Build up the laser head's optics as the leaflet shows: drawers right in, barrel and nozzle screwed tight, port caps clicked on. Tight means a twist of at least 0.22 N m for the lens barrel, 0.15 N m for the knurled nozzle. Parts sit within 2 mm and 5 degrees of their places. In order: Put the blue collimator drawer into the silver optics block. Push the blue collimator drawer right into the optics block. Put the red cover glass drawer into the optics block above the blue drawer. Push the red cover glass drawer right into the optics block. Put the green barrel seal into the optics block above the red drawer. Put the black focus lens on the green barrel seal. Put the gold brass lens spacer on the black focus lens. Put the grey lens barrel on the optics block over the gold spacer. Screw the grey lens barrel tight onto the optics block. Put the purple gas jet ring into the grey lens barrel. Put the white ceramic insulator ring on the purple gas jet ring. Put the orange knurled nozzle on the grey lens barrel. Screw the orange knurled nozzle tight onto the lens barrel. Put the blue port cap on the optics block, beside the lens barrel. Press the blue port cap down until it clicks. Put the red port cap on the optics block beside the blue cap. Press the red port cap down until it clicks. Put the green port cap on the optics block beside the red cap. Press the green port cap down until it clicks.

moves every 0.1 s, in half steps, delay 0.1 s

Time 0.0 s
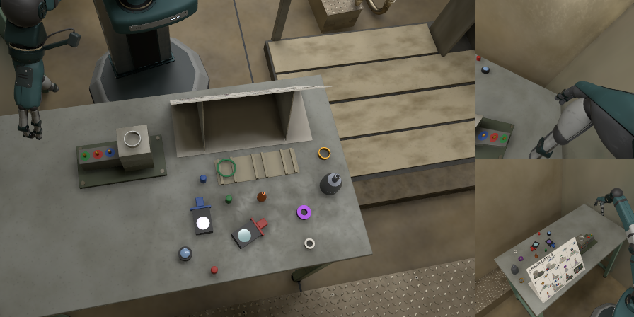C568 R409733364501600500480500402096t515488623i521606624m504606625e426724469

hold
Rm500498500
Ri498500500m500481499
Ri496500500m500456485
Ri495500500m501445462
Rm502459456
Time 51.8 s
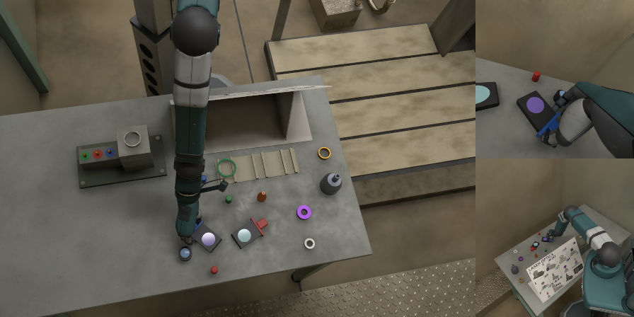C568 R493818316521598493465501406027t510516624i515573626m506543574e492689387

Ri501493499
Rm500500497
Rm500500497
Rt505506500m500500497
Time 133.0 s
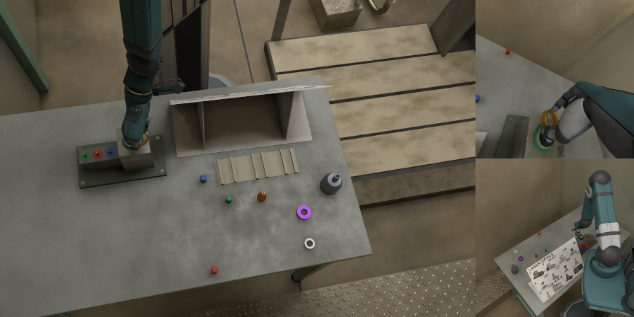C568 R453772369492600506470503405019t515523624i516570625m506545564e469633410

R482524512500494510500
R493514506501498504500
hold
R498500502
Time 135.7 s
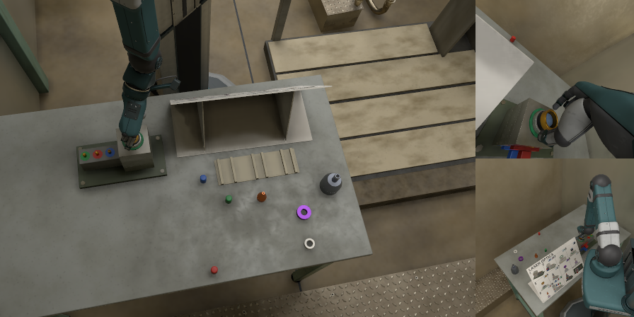C568 R450780372482598502477498403034t515513624i515580625m506543570e466640406

Rm500501504
R502498500t500501500
R504484497
R511470492500498498500m500500501
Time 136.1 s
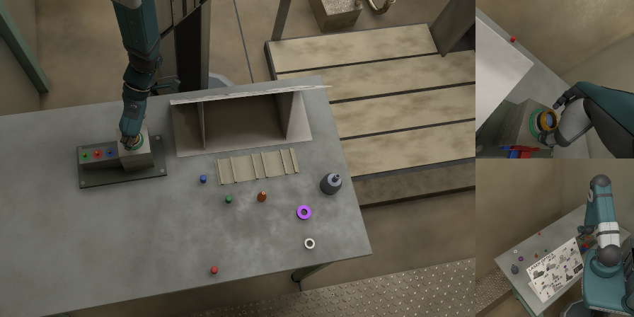C568 R450777371482598502478498403034t515513624i515581625m506544574e466639407

R532468475497498495500
R556472456496496491500
R580484441493494487500
R599496435493492485500
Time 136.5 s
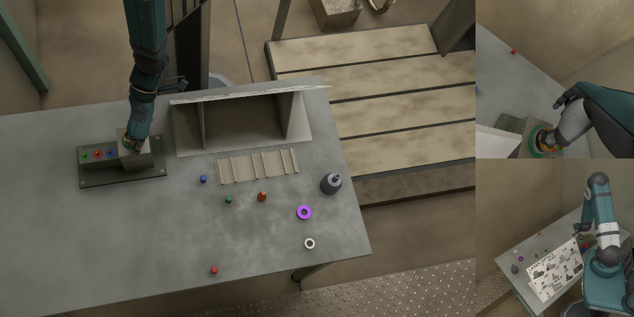C568 R464773361489599498481496402034t515513624i515581625m506544574e475634407

R610502437493492485500
R615506444493492483500
R621508451494492483500
R624508457496492482500
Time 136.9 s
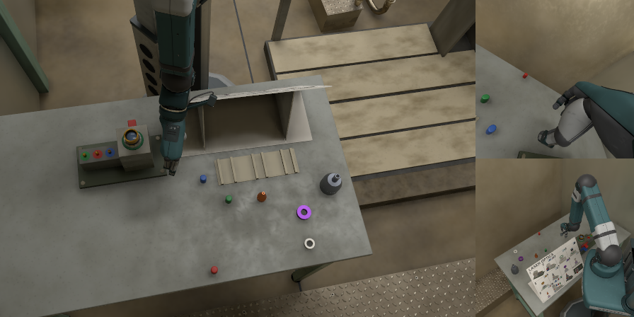C568 R489774349502600493486494401034t515513624i515581625m506544574e489637401

R625508464496492482500
R629508472496492482500
R631508480498492482500
R630508486498492482500
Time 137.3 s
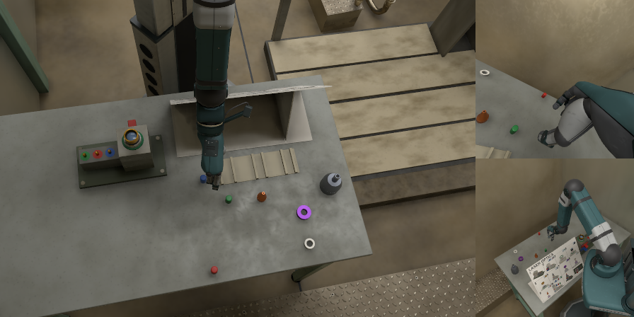C568 R513775343513599493491494401034t515513624i515581625m506544574e503640399

R631508494498492482500
R631506500500492482500
R630508508503492483500
R629508515503492483500
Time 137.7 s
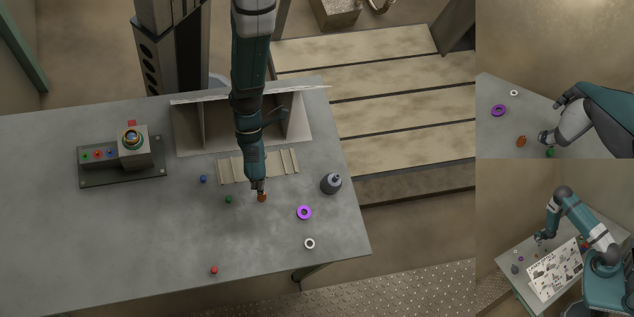C568 R541777343526596494496495400034t515513624i515581625m506544574e518644399

R629510521503492483500
R626512526503492485500
R618514529503492485500
R604520532504492487500
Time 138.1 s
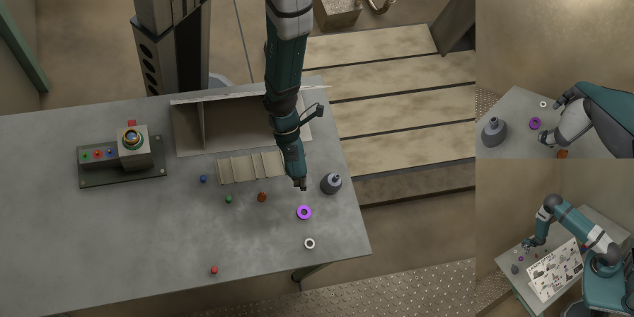C568 R571780349538593499502498400034t515513624i515581625m506544574e533649402

R586526530504494491500
R564532524503494493500
R542530514501496496500
R524524505
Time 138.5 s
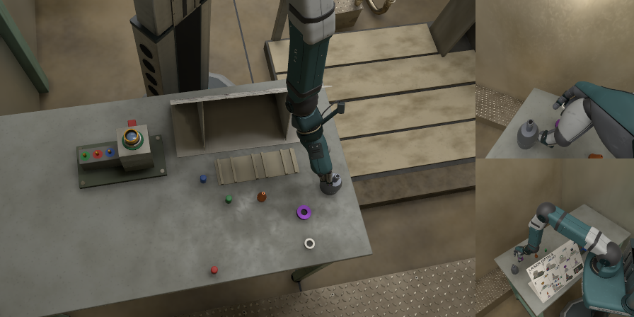C568 R583786353541591502506500400034t515513624i515581625m506544574e541656404

R509516502500500498500
R502506502
R502500502
hold
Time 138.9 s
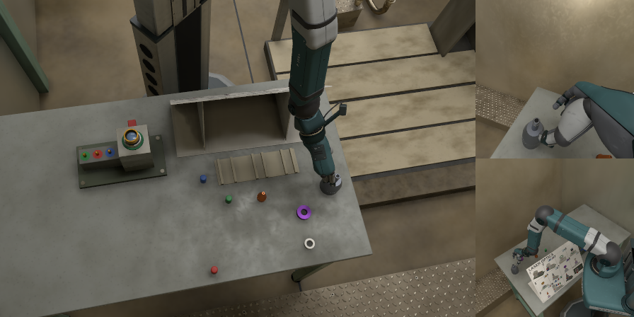C568 R584788353542591502506500400034t515513624i515581625m506544574e542658404

R500500500
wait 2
R510514498500498500500t500505500i500495500
R520530498
R526544499500496500500i500495500
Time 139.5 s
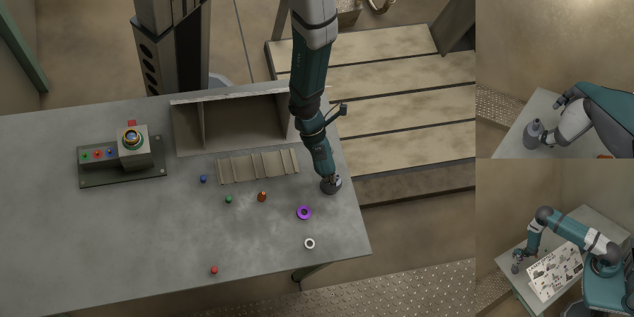C568 R586790353542591503507500400030t515515625i515578625m506544574e543661403

R526548499500496500500t500503500i500497500
R520540500500496500500t501511498i501489498m500500498
R513528502t500503500i500496500m499500500
R506514501t500499500i500502500m500500501
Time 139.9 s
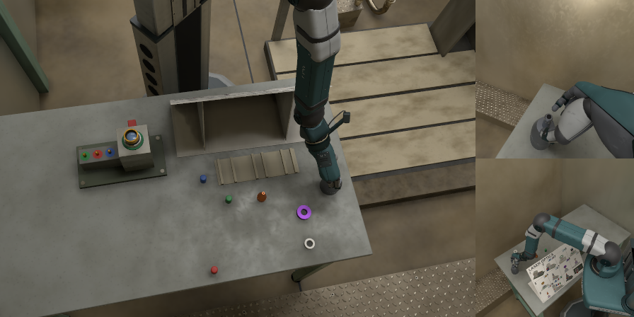C568 R591799353542591504509500400019t516523624i516570624m506544573e546670403

R502506500m500500501
hold
hold
Rt500499500
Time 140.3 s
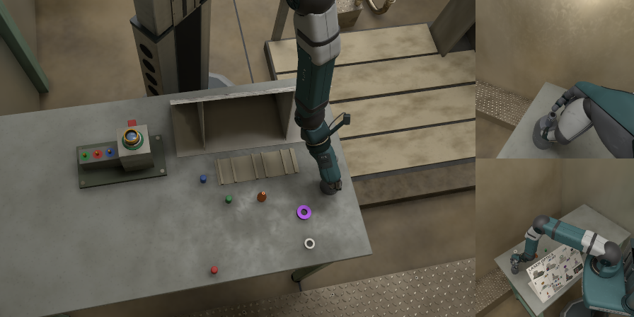C568 R591801353542591504510500400025t515519624i515574625m506544574e546671403

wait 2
Rt500512500i500489500
hold
Rt500511500i500489500
Rt500502499i500498499
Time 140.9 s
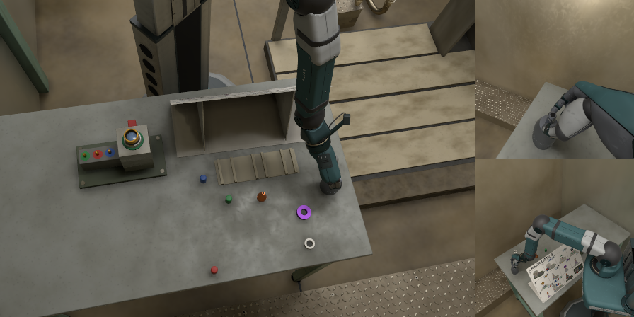C568 R591801353542591504510500400009t515530624i516564625m506544574e546671403

Rt501507498i501492498m500500498
Rt500499500i499500500m500500501
Rt500506499i500494499m500500499
Rt501512496i502488496m500500497
Rt502517494i503483494
Rm500500497
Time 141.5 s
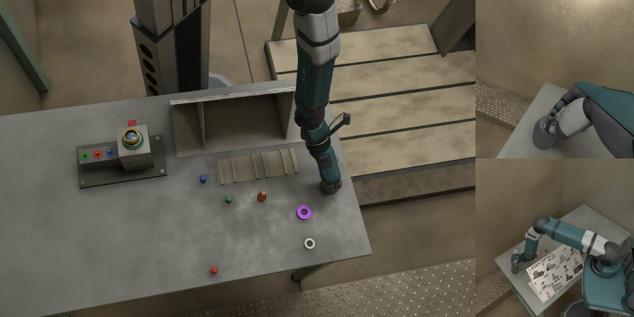C568 R591801353542591504510500400003t516534623i516560624m506544571e546671403

Rt501516495m500500497
Rm500500497
Rm500500497
Rm500500497
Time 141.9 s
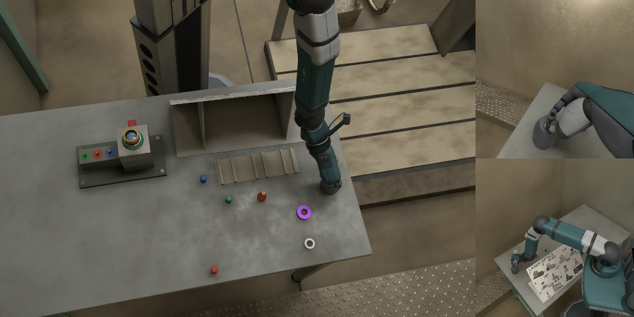C568 R591801353542591504510500400003t515534623i516560624m506544567e546671403

hold
Rm500500497
hold
R498490498
R491476498m500501498
R476462491500504500500
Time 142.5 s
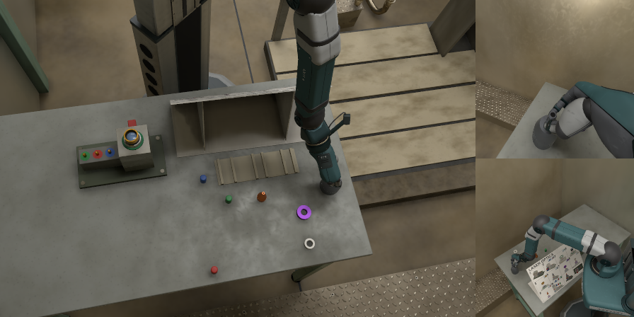C568 R590798353542591504509500400003t515534623i516560624m507544564e546669403

R451454481500510500500
R425450472500516500500
R403454466500520500500t502515495
R389460465500522500500
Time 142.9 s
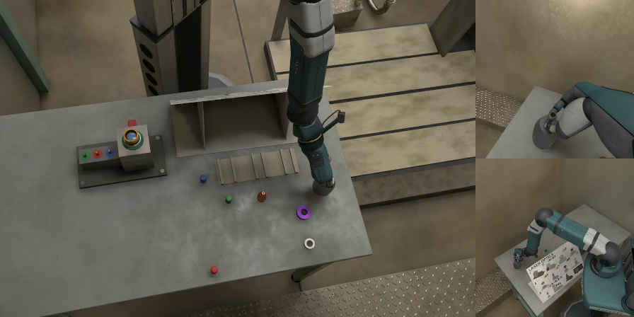C568 R575788347543590499498500400004t515534623i516560624m507545562e537658401

R381464469500524500500
R377466476500524502500
R374468481500524502500
R373468487500526500500
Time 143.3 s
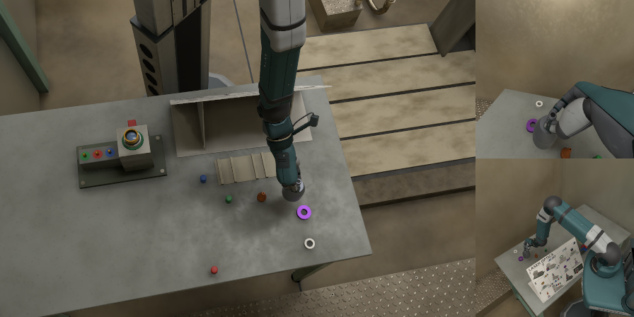C568 R549780341542591491480500402004t515534623i516560624m507545562e522650398

R374468493500526500500
R373466499500526502500
R373466505500526502500
R372466512500526502500
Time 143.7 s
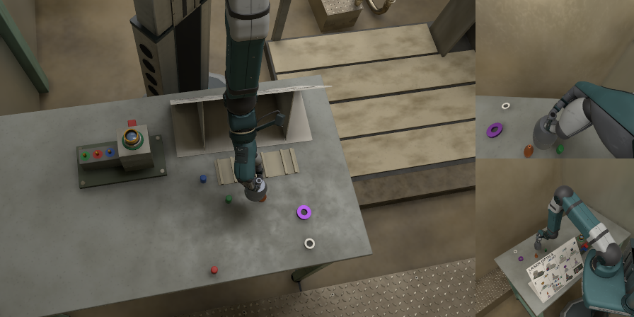C568 R522773341539590483461500408004t515534623i516560624m507545562e507642398

R373466517500526502500
R375466525500528500500
R376466533500528500500
R377464539500528502500
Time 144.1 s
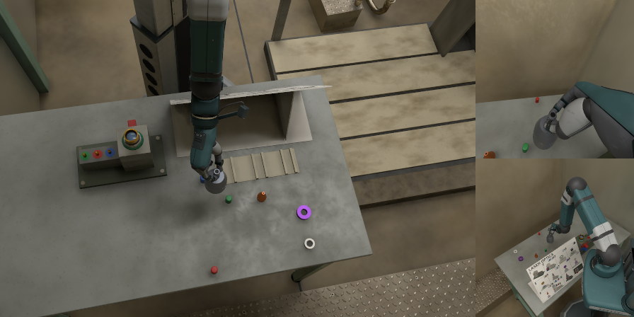C568 R499767345536590477445500416004t515534623i516560624m507545562e492634403

R378464545500528502500
R382464552500528502500
R386462560502528502500
R393466565502528500500
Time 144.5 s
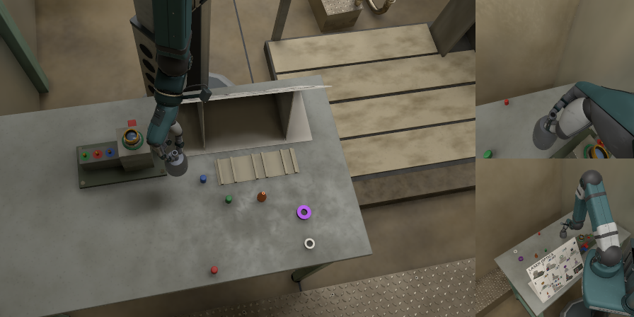C568 R471758356529591469427500431004t515534623i516560624m507545562e480625413

R403470565500528500500
R416480560500524500500
R431492555500520502500
R451506540500514502500
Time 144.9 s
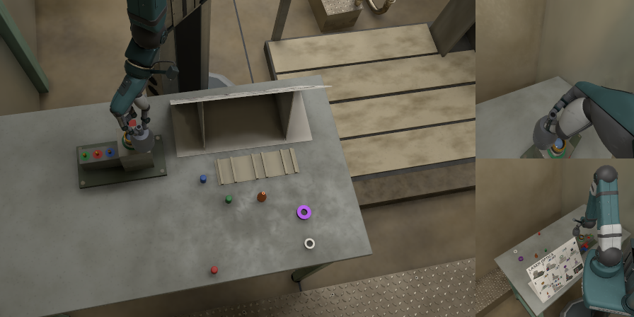C568 R453753369523590464416500446004t515534623i516560624m507545562e471621421

R470516524500508500500
R486518513502504500500
R493510506
hold
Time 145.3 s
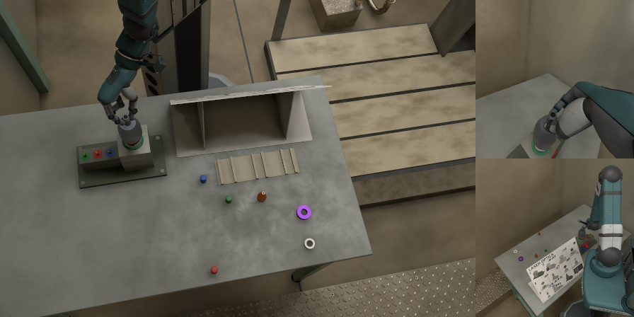C568 R449756372522591464414500449004t515534623i516560624m507545562e468623420

hold
R500500500
hold
hold
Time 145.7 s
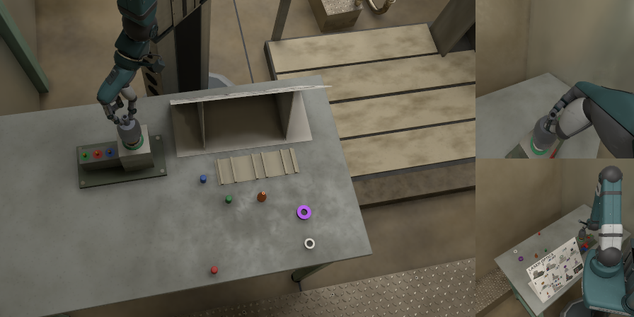C568 R449756372522591464414500449004t515534623i516560624m507545562e468623420

hold
hold
R500504502
R502508502t503514495i502485495
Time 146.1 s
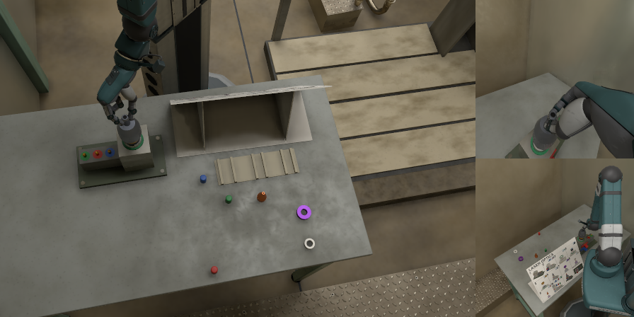C568 R449757372521591464414500449004t515534623i516560624m507545562e467623420

R502508502
R500506500498500500500
R500508500
R500510502
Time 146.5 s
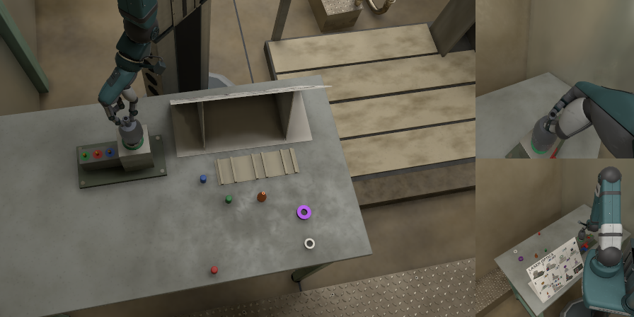C568 R449759373521591463414500449004t516534623i516560625m507545562e467625418

R500510500
R500510500
R500510500
R500510502
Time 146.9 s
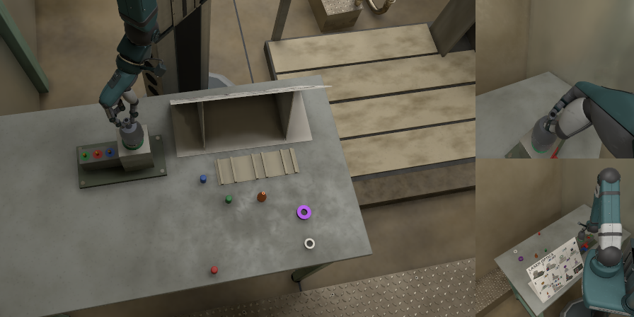C568 R449761372521591463414500449004t516534623i516560625m507545562e466627417

R500510502
R500508500
R500510500
R500510500
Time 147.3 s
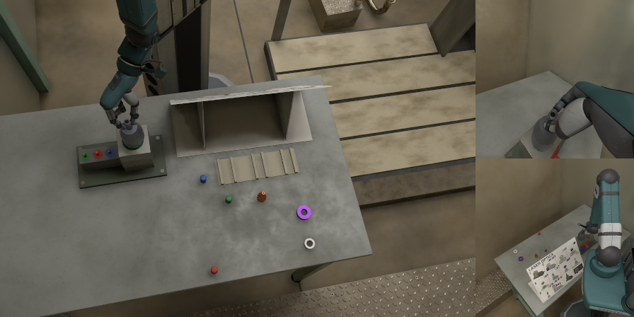C568 R449764373521591463414500449004t516534623i516560625m507545562e465630415

R500510500
R500510500
R500498500t500515495
hold
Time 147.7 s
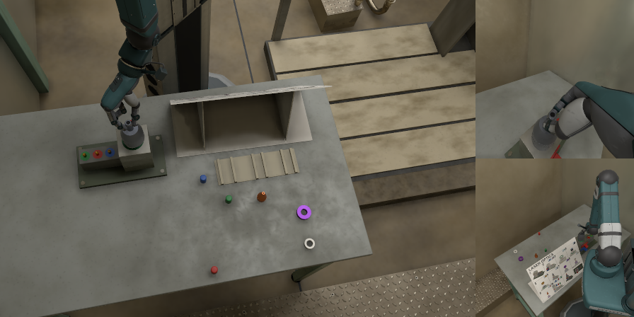C568 R449764373521591463414500449004t517533624i516559625m507545562e464630414

hold
hold
hold
R500500500
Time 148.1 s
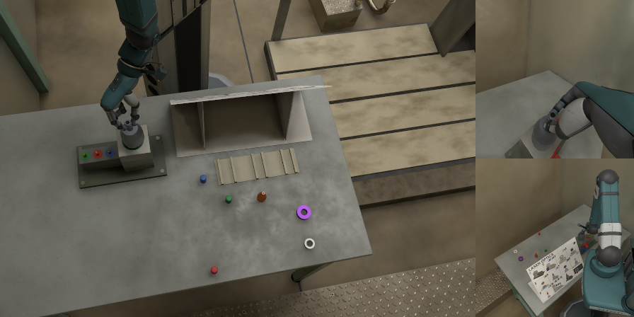C568 R449764372521591463414500449004t516533624i516559625m507545562e464630415

hold
R500488502
R500474502
R500466500
R500468500
